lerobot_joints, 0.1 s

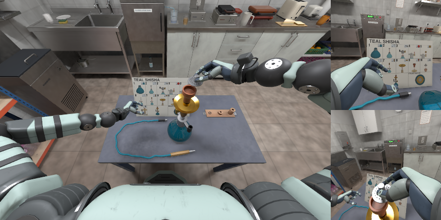R joints 139 68 68 125 36 -9 3, 460 -118 1194, -1 82 -57, 100 1 1, 6, tips 13 25 104, 13 51 105, 5 38 53, -9 36 47. L joints 104 63 46 125 -2 26 -23, 497 138 939, 19 -76 -61, -97 -25 1, 28, tips 12 -11 104, 12 -67 106, 5 -37 62, -8 -34 55. Torso joints 737. Base. Head 0 55. Camera 126 0 1459, 57 0 -82, 0 -100 0
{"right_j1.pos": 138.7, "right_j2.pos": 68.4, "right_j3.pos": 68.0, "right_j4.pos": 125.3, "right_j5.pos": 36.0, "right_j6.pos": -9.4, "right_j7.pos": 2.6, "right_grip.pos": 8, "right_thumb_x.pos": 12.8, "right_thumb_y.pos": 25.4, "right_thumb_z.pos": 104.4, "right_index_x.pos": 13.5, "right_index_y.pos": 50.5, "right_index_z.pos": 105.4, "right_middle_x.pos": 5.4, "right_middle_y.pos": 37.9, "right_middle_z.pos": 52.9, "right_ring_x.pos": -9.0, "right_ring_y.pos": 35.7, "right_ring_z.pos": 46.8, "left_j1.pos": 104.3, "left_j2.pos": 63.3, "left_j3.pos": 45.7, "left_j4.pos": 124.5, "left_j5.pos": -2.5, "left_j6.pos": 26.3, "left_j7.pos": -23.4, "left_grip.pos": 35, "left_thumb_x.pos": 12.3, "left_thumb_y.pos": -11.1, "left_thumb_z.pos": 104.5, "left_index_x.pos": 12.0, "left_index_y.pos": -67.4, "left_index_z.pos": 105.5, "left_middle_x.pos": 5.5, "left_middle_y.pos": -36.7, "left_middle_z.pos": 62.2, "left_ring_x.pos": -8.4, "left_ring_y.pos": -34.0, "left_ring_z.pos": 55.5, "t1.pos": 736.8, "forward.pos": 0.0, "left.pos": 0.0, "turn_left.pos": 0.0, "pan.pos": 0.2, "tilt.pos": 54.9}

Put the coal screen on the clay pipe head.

{"right_j1.pos": 137.5, "right_j2.pos": 67.6, "right_j3.pos": 67.5, "right_j4.pos": 128.5, "right_j5.pos": 34.2, "right_j6.pos": -6.2, "right_j7.pos": 3.8, "right_grip.pos": 0, "right_thumb_x.pos": 15.8, "right_thumb_y.pos": 39.4, "right_thumb_z.pos": 99.4, "right_index_x.pos": 15.4, "right_index_y.pos": 37.3, "right_index_z.pos": 100.7, "right_middle_x.pos": 5.4, "right_middle_y.pos": 37.9, "right_middle_z.pos": 52.8, "right_ring_x.pos": -9.1, "right_ring_y.pos": 35.8, "right_ring_z.pos": 46.7, "left_j1.pos": 104.3, "left_j2.pos": 63.2, "left_j3.pos": 45.7, "left_j4.pos": 124.6, "left_j5.pos": -2.4, "left_j6.pos": 26.4, "left_j7.pos": -23.3, "left_grip.pos": 35, "left_thumb_x.pos": 12.2, "left_thumb_y.pos": -11.5, "left_thumb_z.pos": 104.5, "left_index_x.pos": 12.1, "left_index_y.pos": -68.5, "left_index_z.pos": 105.5, "left_middle_x.pos": 5.5, "left_middle_y.pos": -36.9, "left_middle_z.pos": 61.6, "left_ring_x.pos": -8.4, "left_ring_y.pos": -34.0, "left_ring_z.pos": 55.6, "t1.pos": 736.8, "forward.pos": 0.0, "left.pos": 0.1, "turn_left.pos": 0.0, "pan.pos": 0.2, "tilt.pos": 54.9}
